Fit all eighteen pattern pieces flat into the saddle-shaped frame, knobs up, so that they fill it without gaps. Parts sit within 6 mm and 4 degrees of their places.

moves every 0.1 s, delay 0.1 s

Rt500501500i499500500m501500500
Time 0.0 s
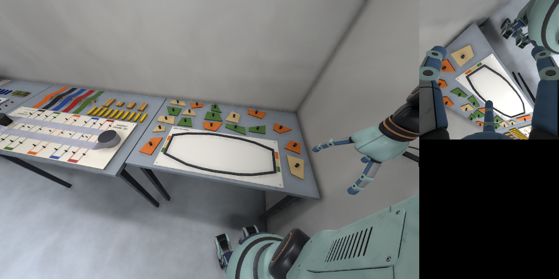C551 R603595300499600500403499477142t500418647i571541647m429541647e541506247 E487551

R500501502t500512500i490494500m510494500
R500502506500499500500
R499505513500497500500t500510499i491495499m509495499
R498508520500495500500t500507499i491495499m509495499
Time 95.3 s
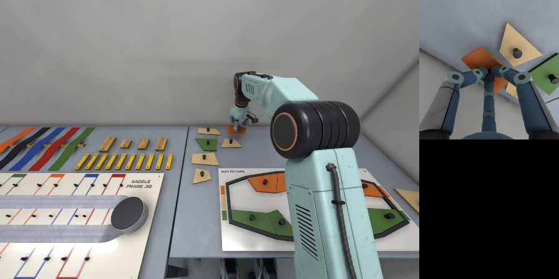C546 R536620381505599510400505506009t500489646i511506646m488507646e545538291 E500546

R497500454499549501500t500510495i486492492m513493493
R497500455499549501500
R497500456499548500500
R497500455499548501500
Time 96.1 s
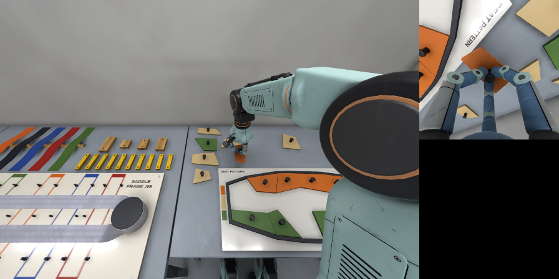C546 R534620343510599497486504599008t500489646i511506646m488506646e546521271 E500546

R498499455499549501500
R498499455499549500500
R498500457499547500500
R498504463499540501500
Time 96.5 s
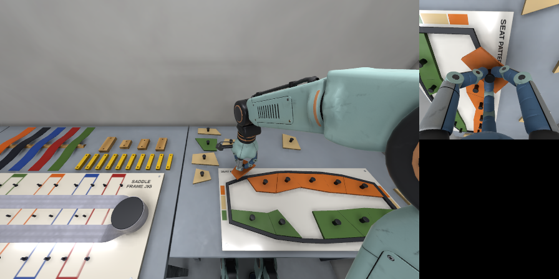C546 R533620321505599490563505578008t500489646i511506646m488506646e549513255 E500546

R499507471499531501500
R499513480499521500500
R499517489499513500500t500507496i488493493m511495494
R500512495t500506497i490494494m509496495
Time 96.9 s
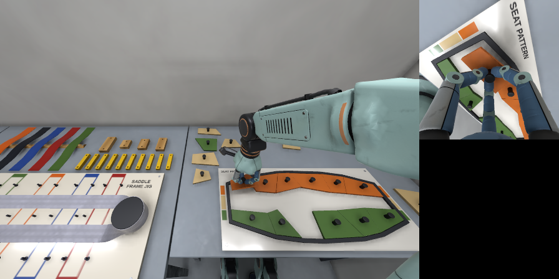C546 R532624312501599489585505553008t500489646i511506646m488506646e551511251 E500546

R500504499500502500500
R500500500
hold
R500500500501500500500
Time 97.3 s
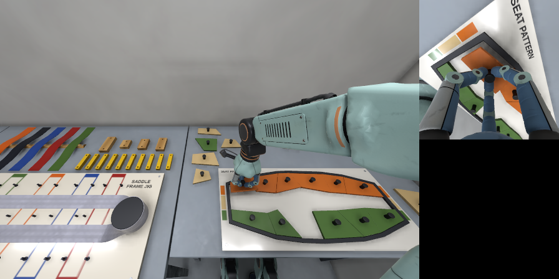C546 R532626311500599489587505550009t500489646i511506646m488507646e550511251 E500546

R499505499505500500500
R498509499508499499500
R499508499506499499500
R499507500
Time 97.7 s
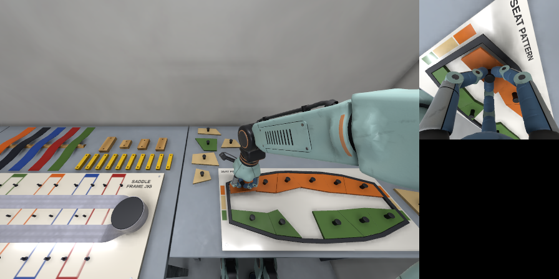C546 R532629311501600496586501551009t500489646i511506646m488507646e551511250 E500546

R500507500
R500507501
R500505502
R500504503t500504498i492496496m507497497
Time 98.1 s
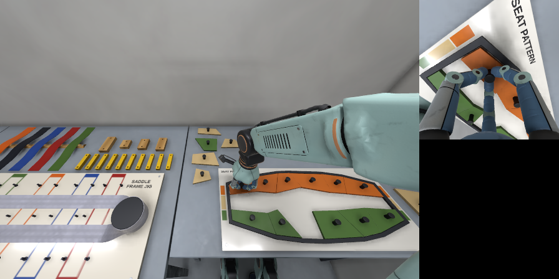C546 R532632311501600497586500551009t500489646i511506646m488507646e550511251 E500546

Rt500502499i497499499m502499499
Rt500499500i501501500m499501500
Rt500497500i503502500m498502500
Rt500495500i505502500m496503500
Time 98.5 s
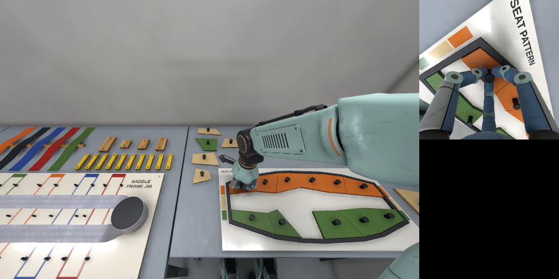C546 R532632312501600497586500551012t500487646i512507647m486507646e550512252 E500546

Rt500489500i509505500m491505500
Rt500491500i507504500m494504500
Rm497502500
hold
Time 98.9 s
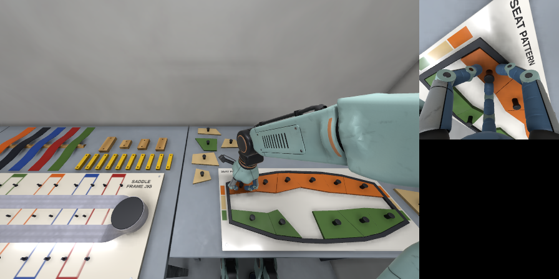C546 R532632312501600497586500551030t500477646i520511646m480512646e550512252 E500546

hold
hold
R500491500
R500482500
R497480502500497500500
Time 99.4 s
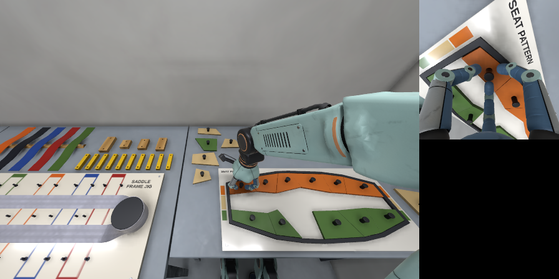C546 R532629312501600497586500551031t500476646i520512646m480512646e551511249 E500546

R493483507500492500500
R486490514500484500500
R479497520500475501500
R471500528500466501500
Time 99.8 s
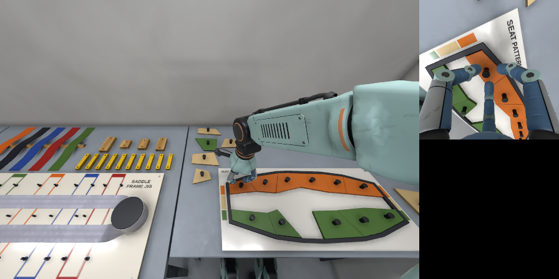C546 R527624316502600498576500565031t500476646i520512646m480512646e550511250 E500546

R465500534500459501500
R463501536501456501500
R463501536501455501500
R462500536501455501500
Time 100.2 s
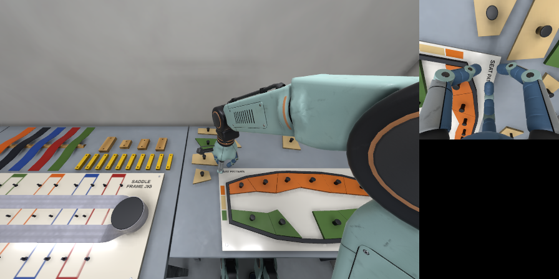C546 R512624331501600499523501597031t500476646i520512646m480512646e544516262 E500546

R464501534501457501500
R469503530501462501500
R475505523501470501500
R484507515501481501500
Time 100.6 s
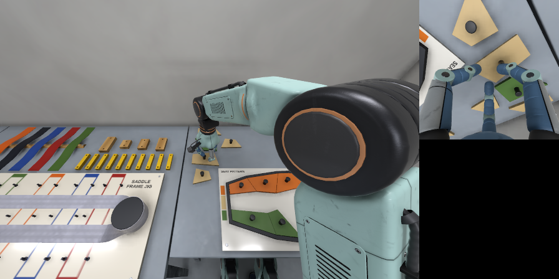C546 R496625345500600499460501592031t500476646i520512646m480512646e534526276 E500546

R490508509501488500500
R495505504
R499502501
R501500500500500501500
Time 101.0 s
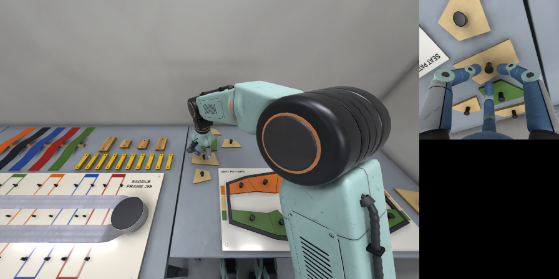C546 R494627348500600500450500587031t500476646i520512646m480512646e532529279 E500546

hold
R500500500
R500501500
R500505500
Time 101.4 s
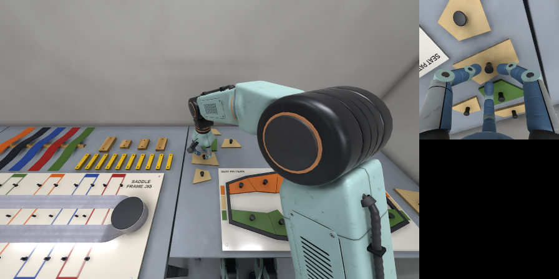C546 R494627348500600500450500587031t500476646i520512646m480512646e532529279 E500546

R500510500t500504500i496498500m503498500
R500513500
R500514500i496498500m503498500
R500510500t500504500i496498500m503498500
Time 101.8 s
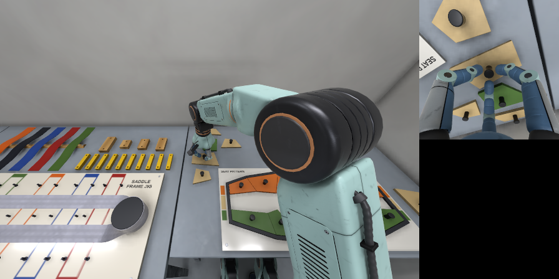C546 R494633348500600500450500587024t500480646i517510647m482510646e532530281 E500546

R500505501i496498500m503498500
R500502501t500504500i496497500m503498500
Rt500504501i496497500m503498501
Rt500504501i496497500m504498501
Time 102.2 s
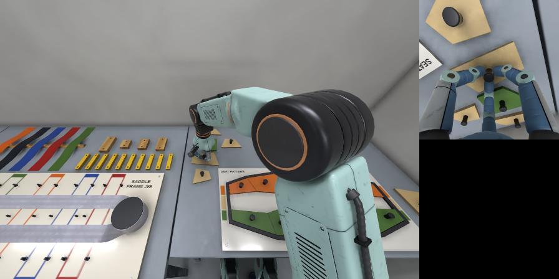C546 R494634348500600500450500587015t500485646i513507647m486508646e531531281 E500546

Rt500504500i495498500m504498500
R500499500t500500499i499500500m505497500
R500494500t500502499i498498499m502499499
R501487499t500507497i493495495m507496496
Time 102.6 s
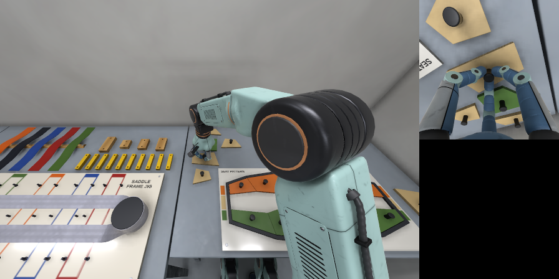C546 R494633348500600500450500587011t500485647i512507648m488507648e532531281 E500546

R503480496t500511496i487493493m511494493
R506476492t500509496i489494494m510494494
R512479484
R519484476i490493494
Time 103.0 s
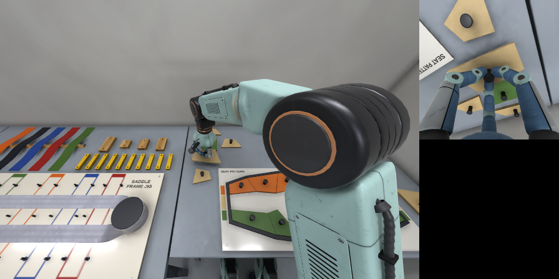C546 R496625346499600500450499587009t500488647i510506647m489506647e534527277 E500546

R526492468
R531498462t500509495i488493493m511493493
R534500459t500510495i487492492m512493493
R534499458t500511495i486491491m514492492
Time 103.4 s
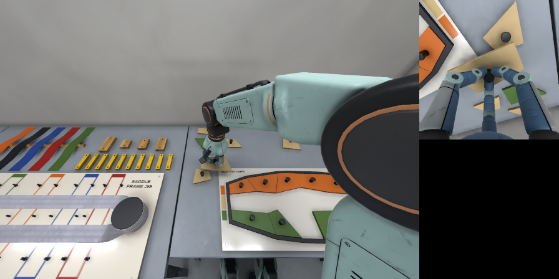C546 R508622331499600501450499587009t500488646i510506647m489506647e541518265 E500546

R534499458
R534500458499500499500
R534500458m513492492
R532500460
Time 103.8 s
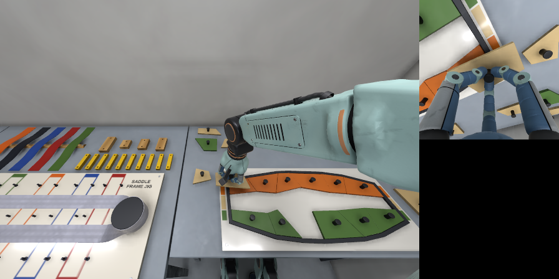C546 R523622313499600501450499587008t500488647i510506646m489506647e550511248 E500546

R528503464
R522507472
R515513482
R509517490t500508496i490494494m509494494
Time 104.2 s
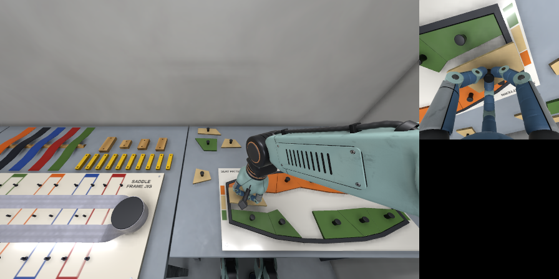C546 R534625298499600500450499587008t500488647i510506646m489506647e555507234 E500546

R504512496
hold
Rm510494495
R500499500
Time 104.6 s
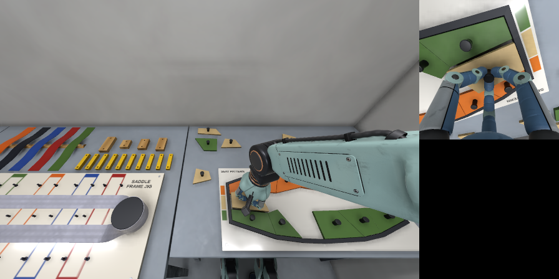C546 R535628297500600500450500587009t500488647i510506646m489506646e555508235 E500546

R500500500
R500501500499499500500
R499503501498498500500
R499504501
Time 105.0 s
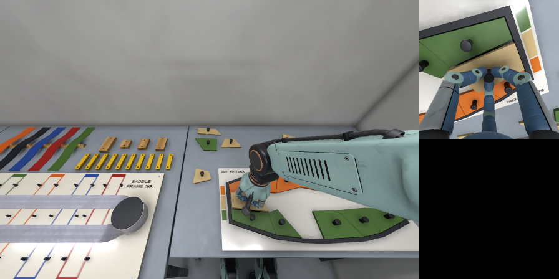C546 R535629297500600499449501586009t500488647i510506646m489506647e554508235 E500546

R500505500
R500506499
R500507500
R499506500
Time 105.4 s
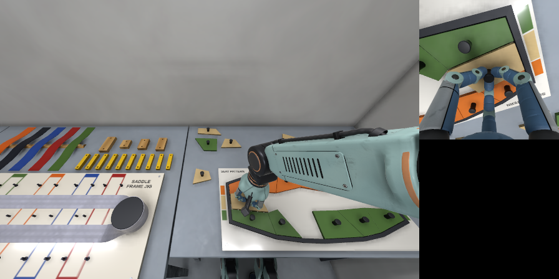C546 R535631297500600498449502586009t500488647i510506646m489506647e554508238 E500546

R498504499t500506497i493495496m508496496
Rt500502499i498498499m503499499
Rt500499500i501501500m499501500
Rt500497500i503502500m497502500
Rt500495500i504502500m496502500
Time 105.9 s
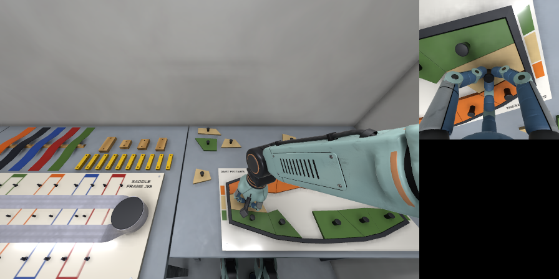C546 R535632296500600498449502586012t500486647i511507647m487507647e553508239 E500546

Rt500490500i509505500m491505500
Rt500492500i508504500m493504500
Rm496503500
Rm499501500
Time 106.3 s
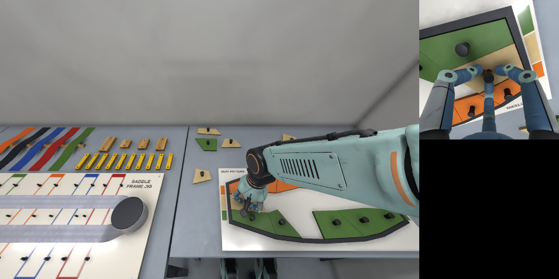C546 R535632296500600498449502586027t500478647i518511647m481511647e553508239 E500546

hold
hold
hold
R500491500
R500483500
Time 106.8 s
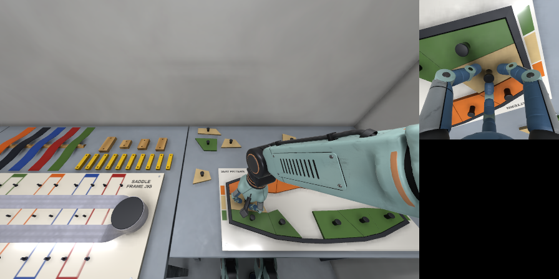C546 R535632296500600498449502586031t500476647i521512647m480512647e553508239 E500546

R497480502
R492483506500498500500
R484490511500496500500
R476497516500494500500
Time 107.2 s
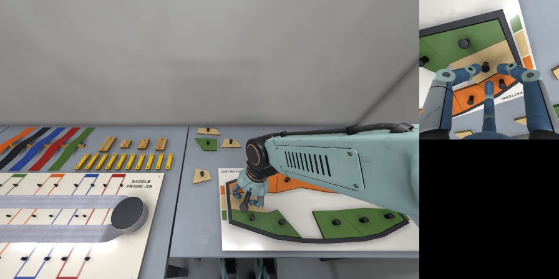C546 R531624299500600498446501584031t500476647i521512647m480512647e555508236 E500546

R467500522500492500500
R461500527500490500500
R457500529501489501500
R457500529501489501500
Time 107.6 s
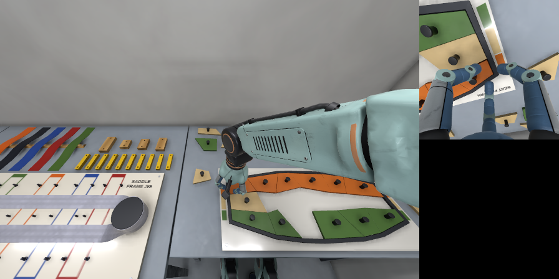C546 R518624308501600498437502577031t500476647i521512647m480512647e551510245 E500546

R458500528501489501500
R458501528501489501500
R464503524501491501500
R473505518501493501500
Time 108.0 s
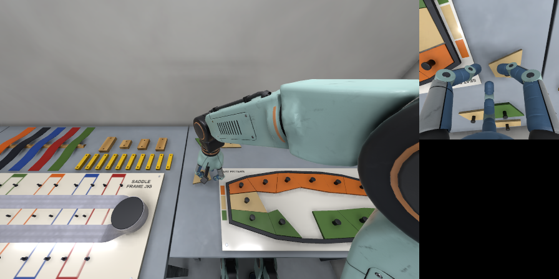C546 R498624321500600499424501565031t500476647i521512647m480512647e540516261 E500546

R482507512501495501500
R489508507501497500500
R495505504
hold
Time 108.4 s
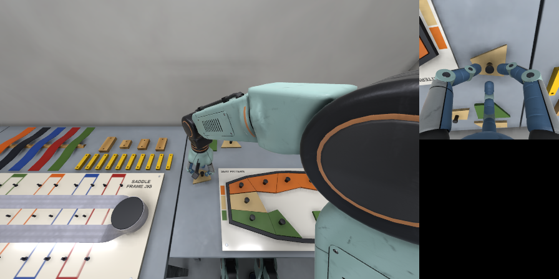C546 R492627325501600500421500561031t500476647i521512647m480512647e536519265 E500546

hold
hold
hold
R501506500
R501511500t500506500i496497500m505497500
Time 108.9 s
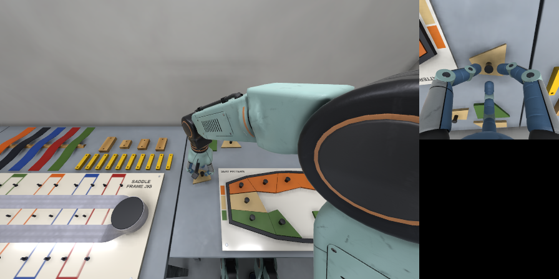C546 R492627325500600500421500561031t500476647i521512647m480512647e536519266 E500546

R500514500
R500513500t500506500i496497500m505497500
R500510499t500506500i495498500m505497500
R500506500t500506500i495498500m505497500
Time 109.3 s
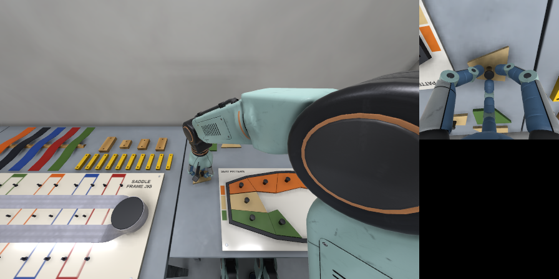C546 R492632325500600500421500561021t500482647i517509647m484509647e535521268 E500546

Rt500506500i495498500m505497500
Rt500506500i495497500m505497500
Rt500501500i498498500m501499500
Rt500505497i494496497m506496496
